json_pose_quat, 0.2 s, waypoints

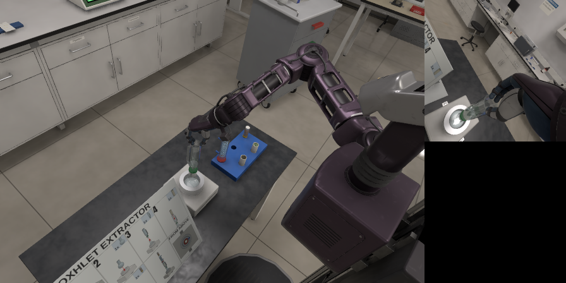R 469 12 1043, 0 0 -100, 86 51 0, 16, tips 12 25 105, 20 53 105, 5 54 105, -8 34 55, -18 33 50. Base. Camera 77 432 1709, 41 -52 -75, -69 -71 12
{"arm": {"position": [0.469, 0.012, 1.043], "rotation": [0.003, 0.496, 0.868, -0.001], "gripper": 0.016, "thumb": [0.012, 0.025, 0.105], "index": [0.020, 0.053, 0.105], "middle": [0.005, 0.054, 0.105], "ring": [-0.008, 0.034, 0.055], "little": [-0.018, 0.033, 0.050]}, "base": [0.000, 0.000, 0.000]}

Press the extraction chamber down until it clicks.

{"arm": {"position": [0.471, 0.012, 1.047], "rotation": [0.001, 0.496, 0.868, -0.001], "gripper": 0.027, "thumb": [0.014, 0.019, 0.106], "index": [0.020, 0.058, 0.106], "middle": [0.005, 0.056, 0.106]}}
